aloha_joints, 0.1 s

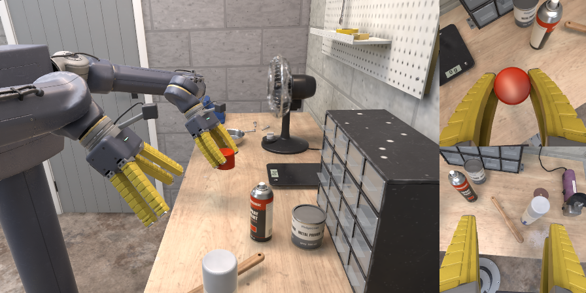R joints 99 42 -95 127 -149 85 49, 605 -119 251, 64 21 -74, 32 -95 0, 110. L joints 66 56 -69 132 -164 100 34, 569 254 157, 61 -8 -79, -14 -99 0, 54. Camera 878 -536 553, -35 85 -39, 93 37 -3
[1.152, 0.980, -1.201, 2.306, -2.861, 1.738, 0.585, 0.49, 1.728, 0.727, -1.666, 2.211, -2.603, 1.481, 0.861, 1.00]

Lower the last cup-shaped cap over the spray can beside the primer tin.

[1.240, 0.861, -1.247, 2.219, -2.862, 1.786, 0.586, 0.35, 1.727, 0.728, -1.665, 2.211, -2.603, 1.479, 0.861, 1.00]
